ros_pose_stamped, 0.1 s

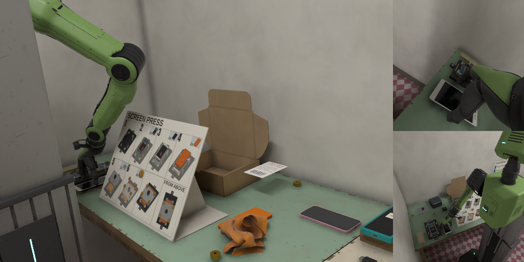R 194 -369 35, 1 1 -100, 99 -13 1, 75, tips 15 2 124, 23 92 125, 6 92 125, -10 40 66. Base. Camera -1043 298 528, 69 -68 -26, -72 -69 -10
pose: {position: {x: 0.1941, y: -0.3690, z: 0.0348}, orientation: {x: -0.751, y: -0.660, z: -0.006, w: 0.000}}
gripper: {position: 0.0746}
thumb: {thumb_x: 0.0150, thumb_y: 0.0022, thumb_z: 0.1243}
index: {index_x: 0.0235, index_y: 0.0917, index_z: 0.1251}
middle: {middle_x: 0.0063, middle_y: 0.0918, middle_z: 0.1255}
ring: {ring_x: -0.0100, ring_y: 0.0403, ring_z: 0.0663}
base: {forward: 0.0000, left: 0.0000, turn_left: 0.000}

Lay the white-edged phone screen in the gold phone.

pose: {position: {x: 0.1947, y: -0.3693, z: 0.0232}, orientation: {x: -0.751, y: -0.660, z: -0.007, w: -0.007}}
gripper: {position: 0.0745}
thumb: {thumb_x: 0.0149, thumb_y: 0.0024, thumb_z: 0.1243}
index: {index_x: 0.0233, index_y: 0.0917, index_z: 0.1251}
middle: {middle_x: 0.0063, middle_y: 0.0916, middle_z: 0.1254}
ring: {ring_x: -0.0100, ring_y: 0.0403, ring_z: 0.0664}
